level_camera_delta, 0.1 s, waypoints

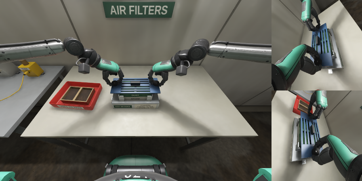R 108 333 334, 0 100 1, -85 0 53, 24, tips 15 28 124, 24 66 125, 6 66 125, -10 42 56, -22 41 51. L -109 331 333, -2 100 0, -93 -2 -38, 24, tips 15 -26 124, 24 -65 125, 6 -65 124, -10 -42 57, -22 -42 51. Base. Head 0 41. Camera 1273, 0 76 65, 100 0 0

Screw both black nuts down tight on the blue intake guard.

R500500500500542500485t503527490i498486496m500488495r500501500l501499501 L500501499499543499484t502471490i498512497m500511496r500498499l501501500 B500500500 E504501
